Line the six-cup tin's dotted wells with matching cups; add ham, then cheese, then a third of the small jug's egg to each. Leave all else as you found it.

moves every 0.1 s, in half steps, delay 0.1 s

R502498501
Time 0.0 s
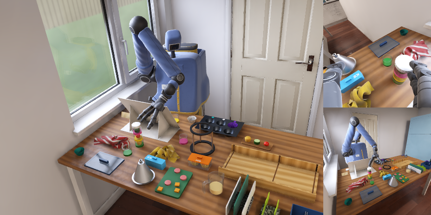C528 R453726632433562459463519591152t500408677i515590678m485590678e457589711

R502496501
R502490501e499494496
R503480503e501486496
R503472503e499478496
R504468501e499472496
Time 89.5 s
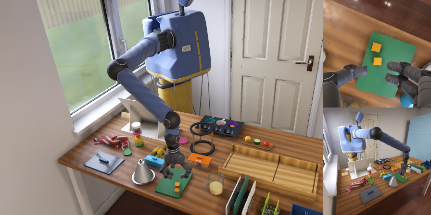C528 R494765541501600500403501522038t500469659i515530660m485529660e431625614

R499522502
R501514504
R501504503
R501498503
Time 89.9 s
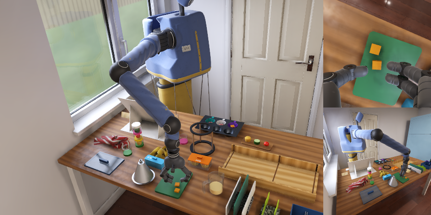C528 R494769541501600501403500522038t500469659i515530660m485529660e433627614

hold
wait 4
R501494504
hold
hold
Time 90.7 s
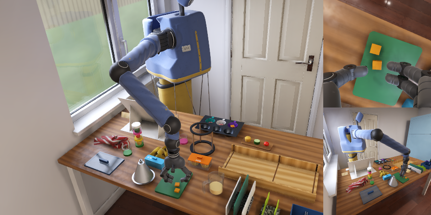C528 R494769541501600500403501522038t500469659i515530660m485529660e433628614

hold
R501504503
R501512503
R499520502
R499526502
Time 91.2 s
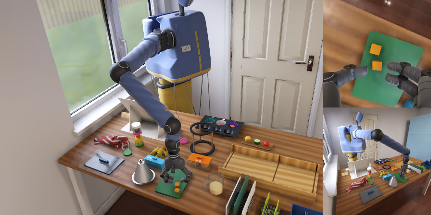C528 R494771541501600500403500522038t500469659i515530660m485529660e434629613

R501524503
R501514503
hold
hold
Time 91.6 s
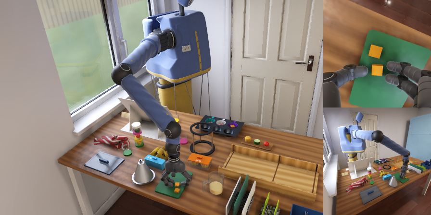C528 R494777541501600501403500522038t500469659i515530660m485529660e435631613

hold
R501498503
hold
hold
Rt500510500i500492500m500492500
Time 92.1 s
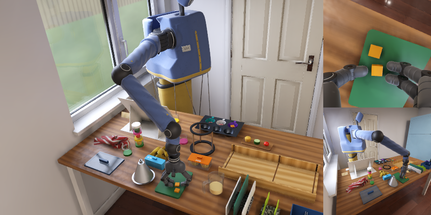C528 R494777541501600500403500522038t500469659i515530660m485529660e435631613

Rt500514500i500488500m500488500
Ri500488500m500488500
Rt500508500i500489500m500490500
Rt500496498i500500499m500500499
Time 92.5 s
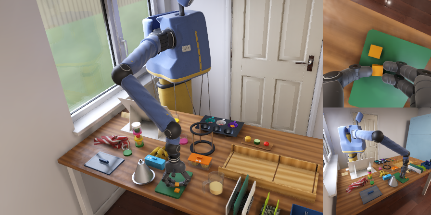C528 R494776541501600500403500522020t500479660i515521661m485521661e435631613

hold
hold
Rt500503499i500498499m500497499
Ri500497500
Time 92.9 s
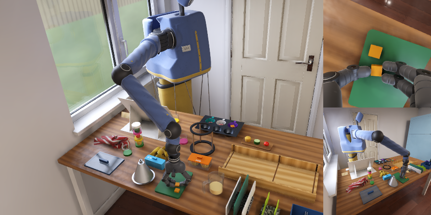C528 R494777541501600500403500522023t500475658i515521660m485521660e435632613

hold
R499490504
R501478504498500499500
R505460510496500501500
